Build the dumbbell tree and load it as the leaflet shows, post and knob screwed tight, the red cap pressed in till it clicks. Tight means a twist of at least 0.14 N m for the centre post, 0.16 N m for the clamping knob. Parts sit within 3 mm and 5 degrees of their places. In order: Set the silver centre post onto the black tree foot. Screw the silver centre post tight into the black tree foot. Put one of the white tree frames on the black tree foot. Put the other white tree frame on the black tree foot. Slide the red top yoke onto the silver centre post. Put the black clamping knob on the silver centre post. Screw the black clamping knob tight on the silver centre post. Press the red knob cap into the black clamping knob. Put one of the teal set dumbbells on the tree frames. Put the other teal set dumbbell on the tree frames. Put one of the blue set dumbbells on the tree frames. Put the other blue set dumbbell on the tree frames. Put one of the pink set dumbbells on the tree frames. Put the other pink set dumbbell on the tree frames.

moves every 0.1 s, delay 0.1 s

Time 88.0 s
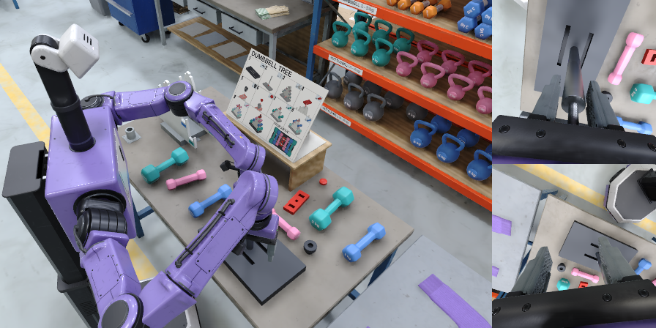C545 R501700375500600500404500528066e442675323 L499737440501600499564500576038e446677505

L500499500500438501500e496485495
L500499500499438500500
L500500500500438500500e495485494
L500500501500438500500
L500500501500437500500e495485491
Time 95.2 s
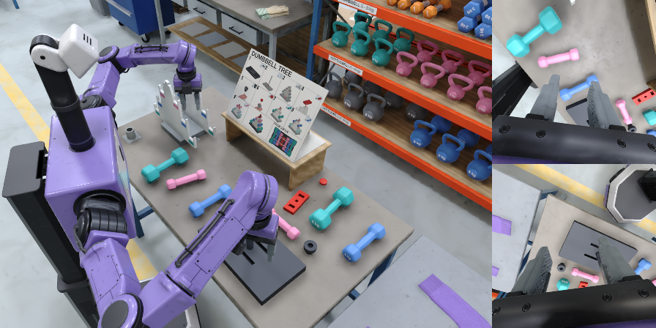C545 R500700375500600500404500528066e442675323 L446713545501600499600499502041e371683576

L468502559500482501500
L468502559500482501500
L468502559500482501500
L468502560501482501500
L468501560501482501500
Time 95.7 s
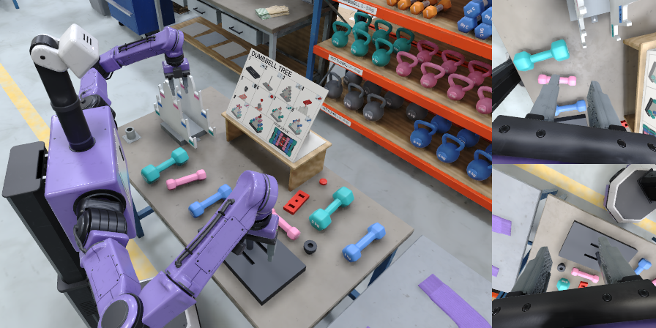C545 R500700375500600500404500528066e442675323 L432714571501600498595500530041e354690574

L468501560501482501500
L468501560501482501500
L469503557501482501500e489500496
L475508546501485500500
L482512532501490500500
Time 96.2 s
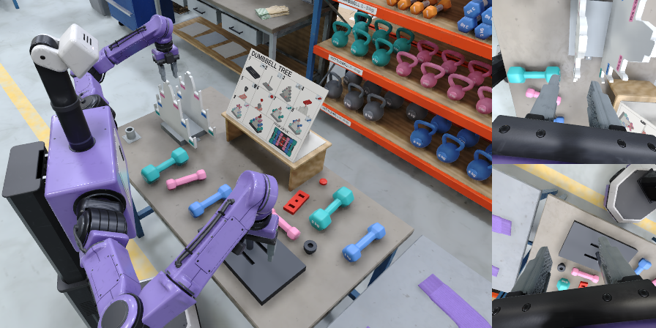C545 R500700375500600500404500528066e442675323 L419714598500600499583500555041e347692571

L490510516501495500500
hold
L499501501
hold
hold
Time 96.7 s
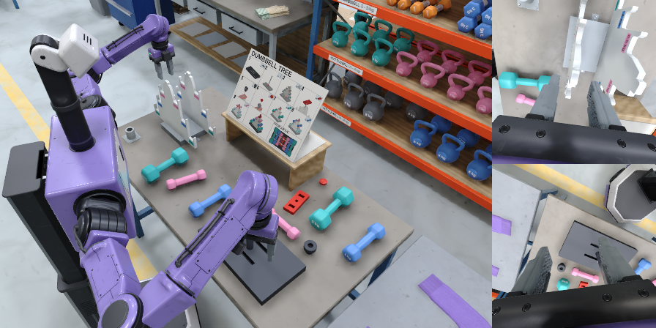C545 R500700375500600500404500528066e442675323 L414717606501600499578500563041e345693570

L500507501
L500515501500500501500
L500520501
L500521500
L500521500
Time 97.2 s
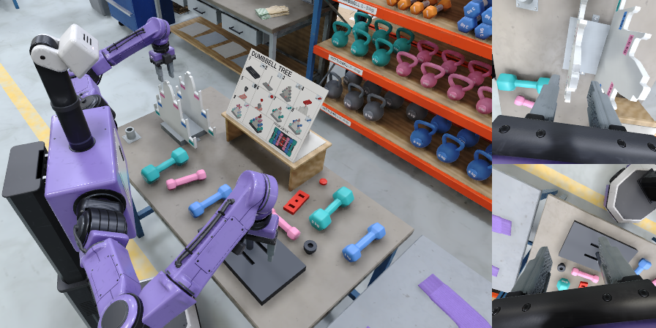C545 R500700375500600500404500528066e442675323 L414721607500600500578501563041e344694570

L500521500
L500521500
L500520500
L500513500
L500506500
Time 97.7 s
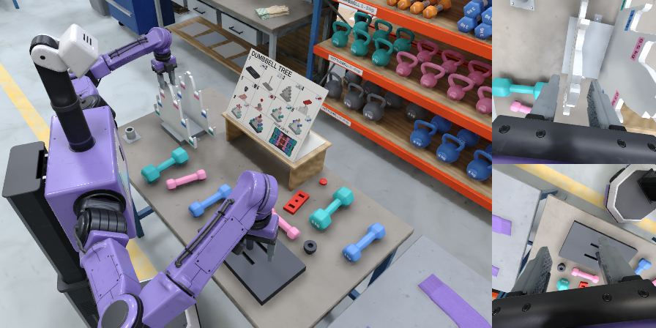C545 R500700375500600500404500528066e442675323 L414731607500600499578501563041e342696569

hold
hold
hold
L500500500500500500460
hold
hold
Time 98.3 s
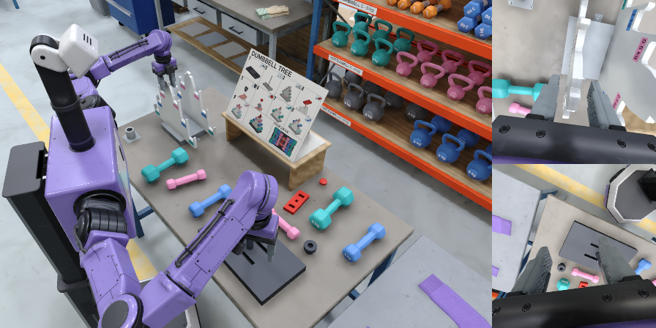C545 R500700375500600500404500528066e442675323 L414733607500600500578500563036e342696569

hold
L499495500
L499487500
L500478500
L501474499
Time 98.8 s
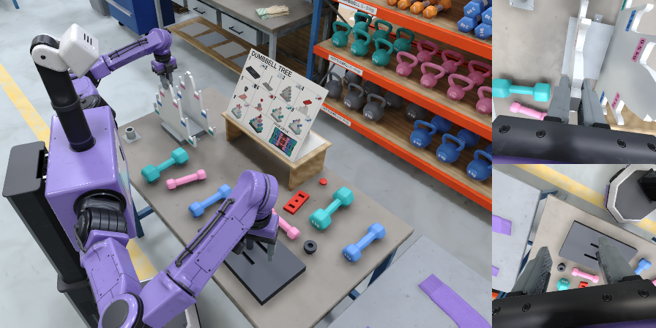C545 R501700375500600500404500528066e442675323 L414730607499600499578501563016e342696569

L501476499
L500485499
hold
hold
hold
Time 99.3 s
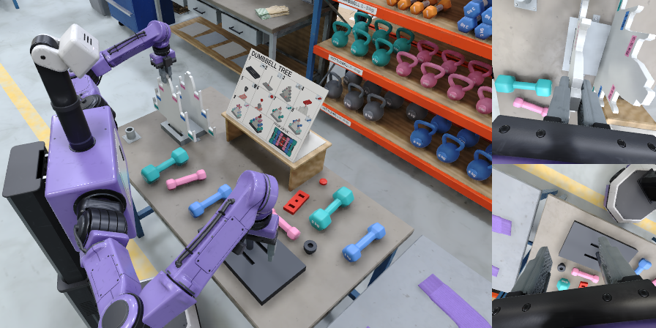C545 R501700375500600500404500528066e442675323 L414724607500600500578501563016e344694570

L500498499
L505497493
L513495484
L524493472
L533492462
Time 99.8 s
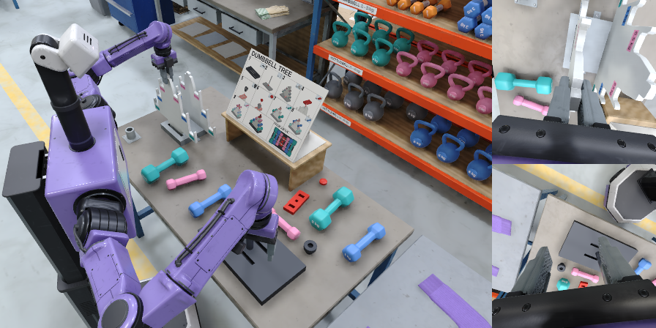C545 R500700375500600500404500528066e442675323 L417723604500600499578501563016e344694570

L538491453
L539491449
L537492447
L535493446
L533495444
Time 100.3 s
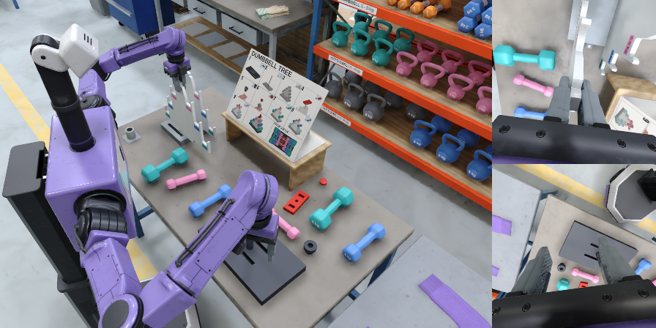C545 R501700375500600500404500528066e442675323 L433720582499600500578501563016e352690573

L532495443
L531496443
L531496443
L530496442
L530496442
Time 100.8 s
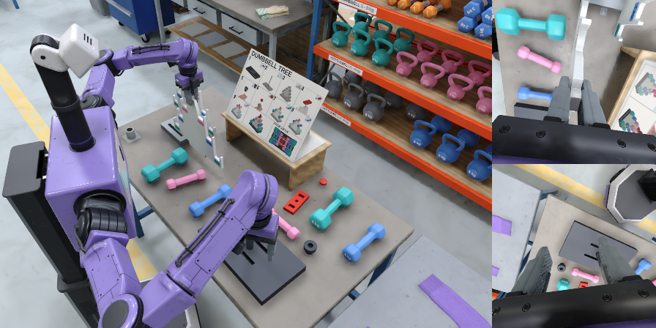C545 R501700375500600500404500528066e442675323 L447719556500600500578501563016e367685576

L530496442
L530496443
L530495443e552485491
L530495443
L531496443
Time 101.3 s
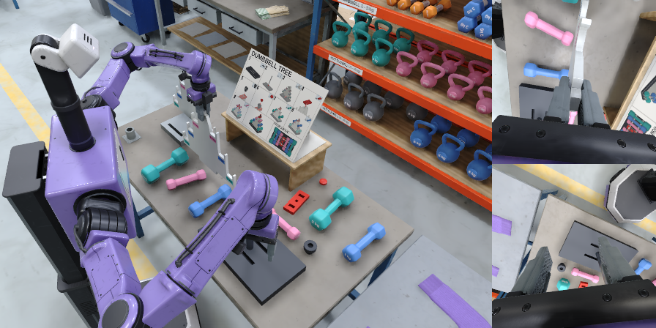C545 R501700375500600500404500528066e442675323 L460718530499600500578501563016e388678574

L531496443500501499500
L531496443e552485473
L530495442e552487468
L530496442e551490464
L531495443500500500500e548490460
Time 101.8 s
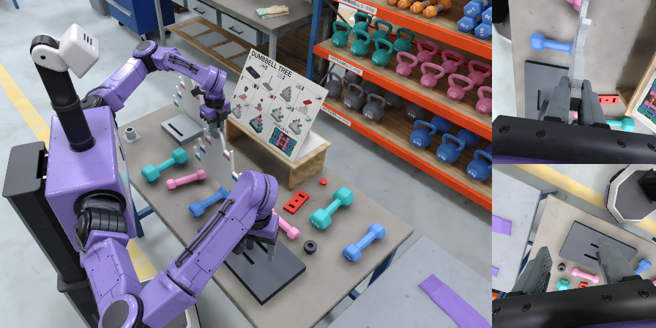C545 R501700375500600500404500528066e442675323 L474717504500600500578500562016e412671564

L531496443e545492457
L531496443e542494453
L531498443
L531500444
L532502444e531501445
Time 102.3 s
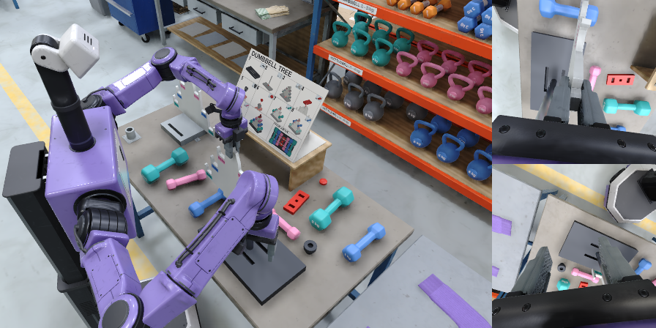C545 R501701375500600500404500528066e442675323 L487716477499600500578501562016e431668544

L533505445e529506441
L533509445e525510438
L533512447e520511435
L529515454e514514441
L522519466
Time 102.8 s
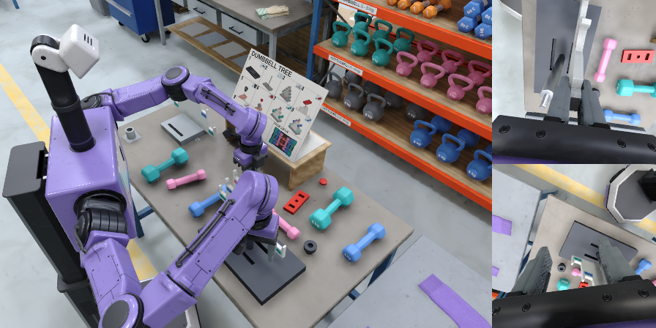C545 R501701375500600500404500528066e442675323 L501720452499600500578501562016e443671516

L514517480
L507510492
hold
hold
hold
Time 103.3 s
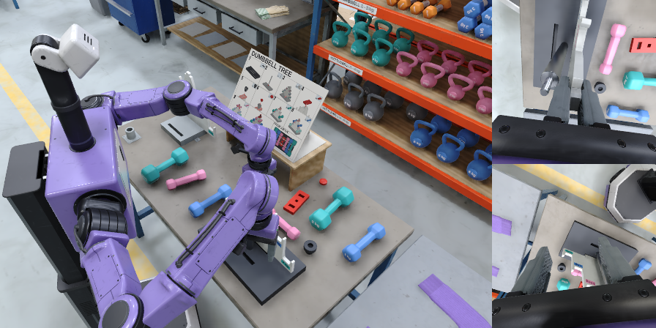C545 R501700375500600500404500528066e442675323 L506726445500600500578500562016e446675503

hold
hold
hold
L499500501
L498502501500501499500
L498504500
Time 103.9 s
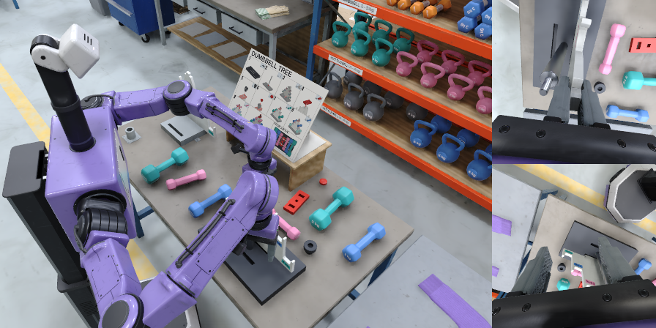C545 R501701375500600500404500528066e442675323 L506726445500600500578500562016e446675503

L498505500
L499505500501500501500
L499506500
L499508501
L499511501
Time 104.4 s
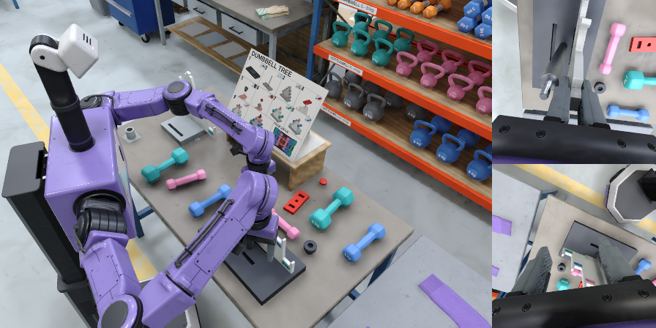C545 R500700375500600500404500528066e442675323 L506728444501600500579499562016e446676504

L500513502
L501499501500500501500
L501499502
hold
hold
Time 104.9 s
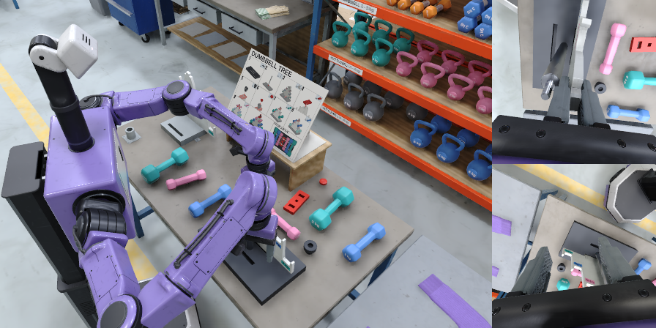C545 R500701375500600500404500528066e442675323 L506728444500600500579499562016e446675503

hold
hold
L498501500
L497502499500499501500
L497502500
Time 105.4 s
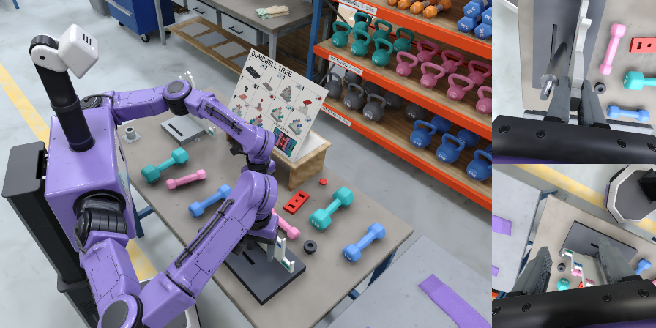C545 R500700375500600500404500528066e442675323 L505728445501600500579499562016e446675504

L498502501
L499502503
L500502503
L501502503
L502502502
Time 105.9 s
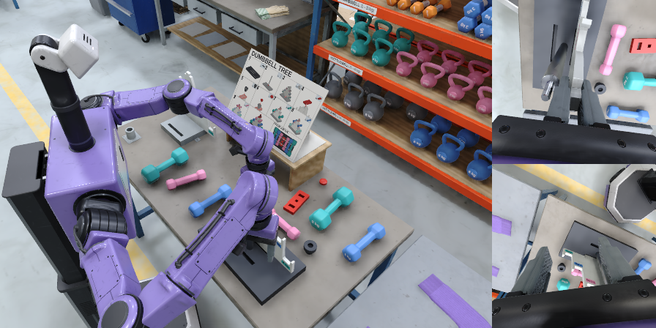C545 R500700375500600500404500528066e442675323 L505728445501600500578499562016e446675504

L502502501
L501502500
L500502499
L500502498
L499502498
